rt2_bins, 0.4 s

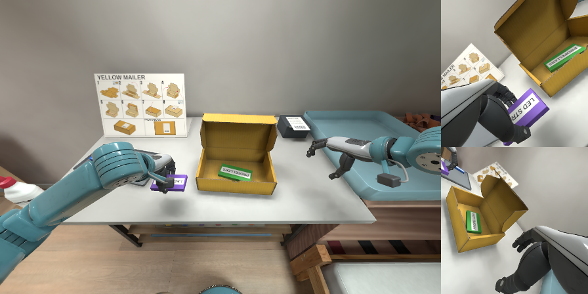R 441 -319 1078, 17 8 -98, 89 42 19, 71, tips 15 4 124, 21 90 125, 4 90 125. L 416 171 1025, -1 1 -100, -100 3 1, 51, tips 15 -13 124, 21 -79 125, 4 -79 125. Base. Head 0 42. Camera 133 0 1428, 74 0 -67, 0 -100 0

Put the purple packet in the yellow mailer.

0 128 128 128 128 128 128 64 128 128 128 128 128 128 128 128 128 141 53 128 126 127 78 158 128 128 128 128 128 128 128 128 128 128 128 128 128 128
